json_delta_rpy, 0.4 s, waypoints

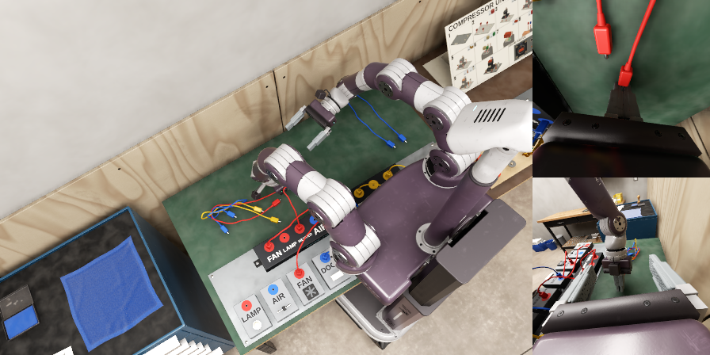R 456 37 213, -1 97 -23, 100 1 1, 94. L 422 136 21, -8 -33 -94, 98 -22 -1, 4. Base. Camera -119 465 1554, 37 -17 -91, -64 -76 -12

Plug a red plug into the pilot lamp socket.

{"right": {"position": {"x": -0.1, "y": -0.2, "z": 0.0}}, "left": {"position": {"x": 10.8, "y": -36.8, "z": 1.2}, "rotation": {"roll": -0.2, "pitch": -0.1, "yaw": -0.1}, "grip": 0.00}, "base": {"forward": 0.1, "left": 0.0, "turn_left": 0.0}}
